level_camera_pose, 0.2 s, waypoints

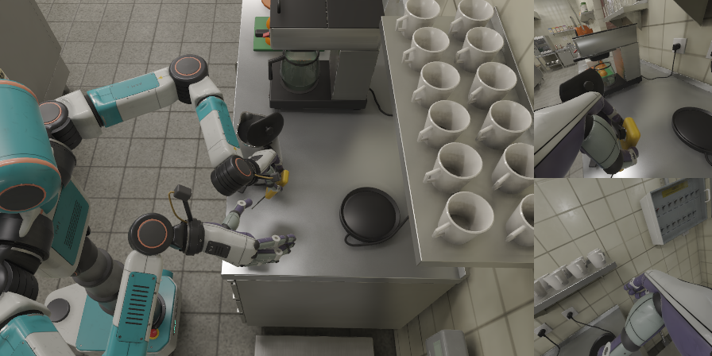R -9 752 342, 62 45 64, 72 -1 -69, 93, tips 15 -10 122, 21 103 119, 4 105 123, -13 105 119, -28 101 98. L 20 992 580, 44 90 -6, -13 0 -99, 18, tips 15 -17 122, 15 -68 123, 6 -33 75, -8 -29 68, -17 -31 61. Camera 1215, -1 86 50, 100 2 0
R498688336562545564572499431093t500500500i500500500m500500500r500500500l500500500 L505748395544590494487500401018t500500500i500500500m500500500r500500500l500500500

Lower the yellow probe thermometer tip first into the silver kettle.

L501741397544589488476499403003t500493499i501506499r500500499l501500501
